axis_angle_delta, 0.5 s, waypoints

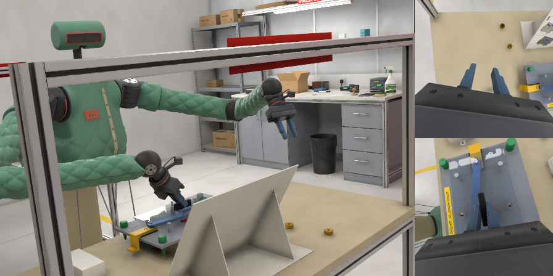R 703 -150 112, 10 59 -80, 98 -18 0, 14. L 904 282 274, 48 -26 -84, -48 -88 0, 36. Base. Camera 1702 -1301 616, -59 78 -18, 80 59 -8

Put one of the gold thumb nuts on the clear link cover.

right position: 0.0 0.0 -0.2; rotation: 0.27 0.21 -0.94 0.2; gripper: 4.8
left position: 0.0 -0.1 0.1; rotation: -1.00 0.07 0.00 0.1
base: 0.0 0.0 0.0
